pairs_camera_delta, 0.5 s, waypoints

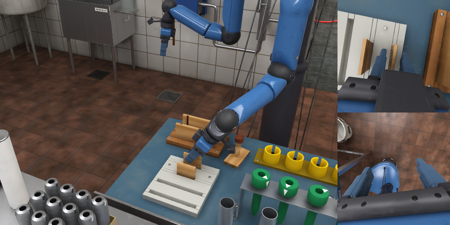R -24 -327 1776, -12 81 57, 9 -57 82, 94. L 83 159 1269, -48 59 65, 43 -49 76, 32. Base. Camera 891, -1 -84 -54

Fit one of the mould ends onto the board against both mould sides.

R: position x=+0 y=+0 z=+0 | L: position x=+0 y=+10 z=+6 rotation rx=-0.1 ry=-0.1 rz=+0.0 grip=-29
